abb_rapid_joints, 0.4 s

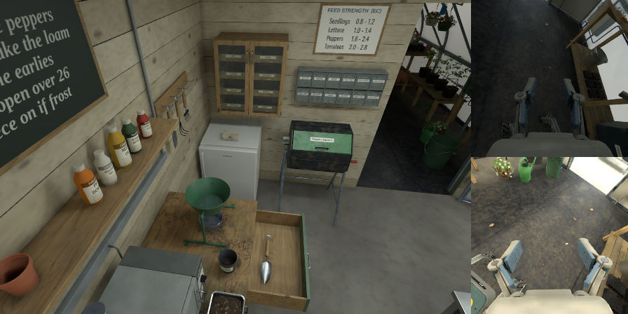R joints -21 -8 12 114 41 -52 105, 397 -186 768, 75 37 -55, 58 -77 26, 96. L joints -25 -2 4 115 -140 44 -18, 383 157 764, 74 -40 -54, -14 -88 45, 48. Torso joints 412. Base. Camera 4968 -1739 2193, -80 -8 -60, -9 100 -1
T_ROB_R: MoveAbsJ [-20.9,-8.4,12.3,114.5,41.2,-52.1,105.3], vmax, fine, tool0;
T_ROB_R: g_MoveTo 96.0;
T_ROB_L: MoveAbsJ [-24.6,-2.2,3.5,115.0,-140.0,43.8,-18.0], vmax, fine, tool0;
T_ROB_L: g_MoveTo 47.9;
Set_torso [411.8];
Set_base [0.0,0.0,0.0];

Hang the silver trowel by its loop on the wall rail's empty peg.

T_ROB_R: MoveAbsJ [-21.1,-8.4,12.3,114.7,41.4,-52.0,105.2], vmax, fine, tool0;
T_ROB_L: MoveAbsJ [-24.9,-2.2,3.5,115.2,-139.8,43.7,-18.1], vmax, fine, tool0;
Set_base [64.3,2.2,1.2];
